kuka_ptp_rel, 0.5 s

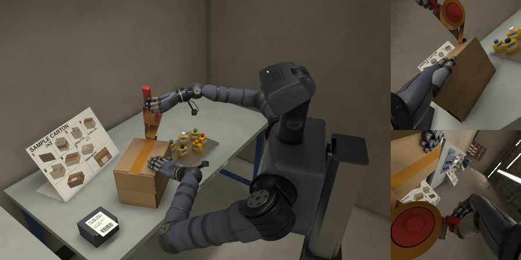R joints 53 67 -45 97 104 -25 -113, 671 -330 391, 98 -6 -20, 5 100 -6, 17, tips 12 23 125, 21 54 123, 4 57 125, -12 60 122, -28 62 110. L joints 54 4 -88 89 -6 -62 76, 537 -175 135, 41 -21 -89, -80 39 -46, 30, tips 56 -104 74, 27 -143 97, 4 -153 102, -17 -145 97, -40 -123 85. Torso joints 726. Base. Camera 44 827 1088, 28 -79 -54, -95 -32 -2

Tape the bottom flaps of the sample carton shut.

R: PTP_REL {A1 4.65, A2 -0.66, A3 -4.93, A4 3.10, A5 -13.75, A6 -1.88, A7 8.84}
R: GRIP(2.0)
L: GRIP(15.0)
L: SET_index({index_x -1.0, index_y 1.2, index_z 0.6})
L: SET_little({little_x 1.1, little_y -0.3, little_z -0.3})
